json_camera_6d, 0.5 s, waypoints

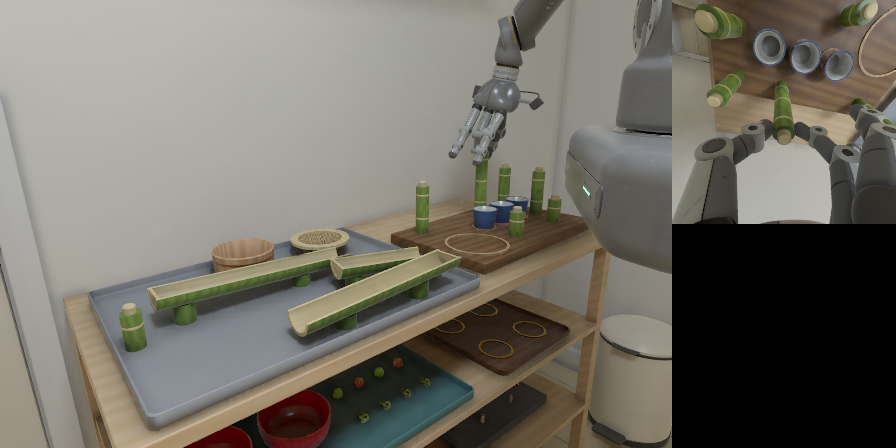R 372 -183 1134, -15 91 38, -67 19 -72, 24, tips 0 -25 175, 30 94 176, 0 22 177, -30 102 174. Base. Camera 355, -4 -96 -29
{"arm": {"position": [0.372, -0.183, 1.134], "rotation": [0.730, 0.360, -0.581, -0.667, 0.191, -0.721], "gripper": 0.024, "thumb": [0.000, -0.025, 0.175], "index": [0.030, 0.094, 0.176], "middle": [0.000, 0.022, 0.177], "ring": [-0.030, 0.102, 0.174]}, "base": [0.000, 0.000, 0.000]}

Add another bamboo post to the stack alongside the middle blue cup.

{"arm": {"position": [0.372, -0.182, 1.134], "rotation": [0.730, 0.360, -0.581, -0.667, 0.190, -0.720], "gripper": 0.028, "thumb": [0.000, -0.028, 0.175], "index": [0.030, 0.094, 0.176], "middle": [0.000, 0.025, 0.178], "ring": [-0.030, 0.102, 0.173]}, "base": [0.000, 0.000, 0.000]}
